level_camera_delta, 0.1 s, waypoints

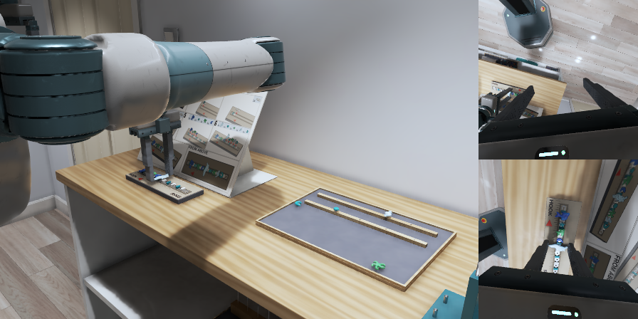R -218 418 1043, 0 100 0, 72 0 70, 50. L -557 154 1054, 0 100 0, -94 0 34, 128. Base. Camera 456, 0 34 94, 100 1 0

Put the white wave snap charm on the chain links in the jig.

R500500500500500500510 L500500500500500500500 B500501500
